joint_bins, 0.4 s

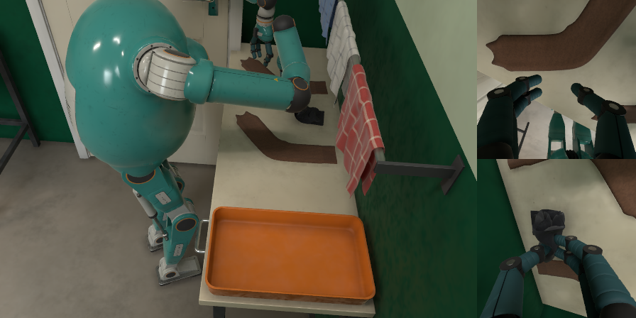R joints 76 30 -60 94 -124 100 101, 505 -56 908, 27 -12 -95, -83 47 -30, 1, tips 0 -15 146, 12 3 146, -12 2 147. L joints 81 54 -74 96 -94 82 -25, 480 171 891, 0 -1 -100, 10 -99 1, 45, tips 0 32 146, 12 -31 147, -12 -31 147. Torso joints 481. Base. Camera -163 -1037 1760, 30 62 -72, 92 -39 4

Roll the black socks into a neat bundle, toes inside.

157 145 119 138 162 129 138 0 128 128 128 128 128 128 128 128 128 128 128 128 128 128 128 128 92 128 128 128 128 128 128 128 128 128 128 128 128 128
